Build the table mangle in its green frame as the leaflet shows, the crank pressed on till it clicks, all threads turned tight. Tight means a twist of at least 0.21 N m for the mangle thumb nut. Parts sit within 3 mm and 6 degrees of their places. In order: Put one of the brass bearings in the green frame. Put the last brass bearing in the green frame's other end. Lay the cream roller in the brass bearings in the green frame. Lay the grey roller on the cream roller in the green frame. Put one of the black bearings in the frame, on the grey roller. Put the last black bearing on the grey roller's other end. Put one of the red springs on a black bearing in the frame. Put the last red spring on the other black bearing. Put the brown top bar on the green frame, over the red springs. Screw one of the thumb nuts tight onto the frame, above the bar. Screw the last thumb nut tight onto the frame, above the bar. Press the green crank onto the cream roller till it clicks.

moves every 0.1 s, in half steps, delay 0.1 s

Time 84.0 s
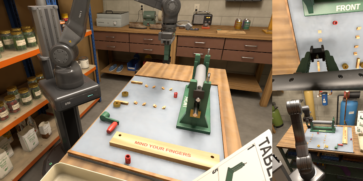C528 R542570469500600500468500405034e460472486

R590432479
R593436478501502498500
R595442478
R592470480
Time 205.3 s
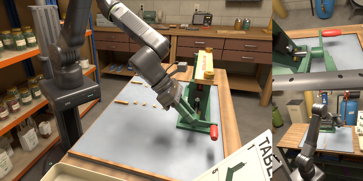C528 R547589372566571477468500405030e463486441

R502498507499500497500
R506498513
R505496515499500497500
R505496517
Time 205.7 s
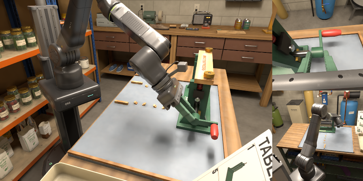C528 R548589374567570477467500405030e463485442

R504496518
R504498518
R505498521
R505498521
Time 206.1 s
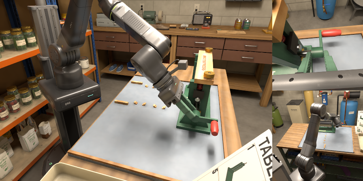C528 R549589378567570477467500405030e463485443

R505498517
R502498511
R501498509
hold
